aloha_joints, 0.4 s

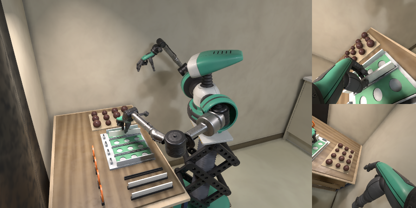R joints -43 83 96 117 94 -98 20, 366 -417 1192, 0 0 -100, 100 0 0, 96, tips 15 -12 123, 23 106 124, 6 106 125, -10 40 67, -21 39 60. L joints 84 34 -80 95 85 -52 -18, 526 -18 926, 11 -4 -99, -28 96 -7, 1, tips 15 -36 124, 24 -52 125, 6 -53 125, -10 -42 56, -22 -42 51. Torso joints 241. Base. Camera 501 1096 1681, -13 -88 -45, -99 12 4
[1.459, 0.599, -1.400, 1.661, 1.486, -0.908, -0.310, 0.01, 0.015, -0.036, 0.124, 0.024, -0.052, 0.125, 0.006, -0.053, 0.125, -0.010, -0.042, 0.056, -0.022, -0.042, 0.051, -0.742, 1.447, 1.677, 2.036, 1.638, -1.718, 0.346, 1.00, 0.015, -0.012, 0.123, 0.023, 0.106, 0.124, 0.006, 0.106, 0.125, -0.010, 0.040, 0.067, -0.021, 0.039, 0.060, 0.241, 0.000, 0.000, 0.000]

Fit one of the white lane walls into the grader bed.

[1.452, 0.599, -1.402, 1.660, 1.481, -0.902, -0.312, 0.00, 0.017, -0.052, 0.118, 0.022, -0.043, 0.122, 0.005, -0.046, 0.121, -0.011, -0.042, 0.057, -0.021, -0.042, 0.051, -0.742, 1.446, 1.677, 2.037, 1.638, -1.718, 0.346, 1.00, 0.015, -0.012, 0.123, 0.023, 0.106, 0.124, 0.006, 0.106, 0.125, -0.010, 0.040, 0.067, -0.021, 0.039, 0.059, 0.241, 0.000, 0.000, 0.000]
